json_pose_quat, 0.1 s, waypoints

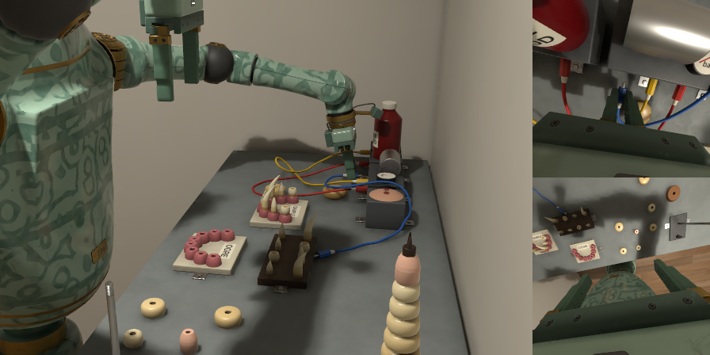R 339 -84 376, 0 0 -100, 0 -100 0, 110. L 565 525 45, 22 -1 -98, -1 -100 1, 12. Base. Camera 599 -895 542, -16 93 -34, 99 17 0
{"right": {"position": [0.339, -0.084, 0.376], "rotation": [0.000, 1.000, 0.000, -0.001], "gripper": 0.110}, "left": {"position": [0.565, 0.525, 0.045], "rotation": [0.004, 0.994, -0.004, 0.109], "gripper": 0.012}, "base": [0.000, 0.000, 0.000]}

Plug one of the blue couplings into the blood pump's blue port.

{"right": {"position": [0.338, -0.084, 0.376]}, "left": {"position": [0.566, 0.525, 0.046], "gripper": 0.000}}
